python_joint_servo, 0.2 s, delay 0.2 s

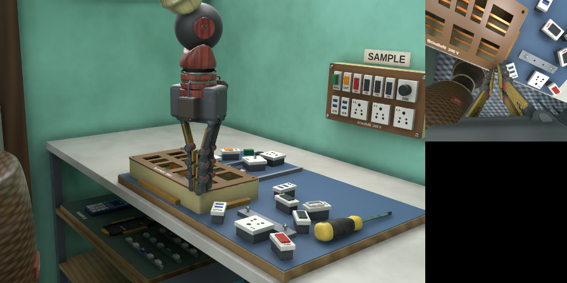R joints -2 4 38 106 0 31 132, 490 18 83, 1 0 -100, 76 -65 1, 8. Torso joints 218. Camera 304 -818 380, 24 94 -25, 97 -24 2
arm.servo_j([-0.037, 0.073, 0.660, 1.846, 0.006, 0.544, 2.304])
arm.gripper.move(0.008)
torso.move(0.218)

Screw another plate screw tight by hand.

arm.servo_j([-0.043, 0.072, 0.661, 1.850, 0.010, 0.542, 2.872])
arm.gripper.move(0.015)
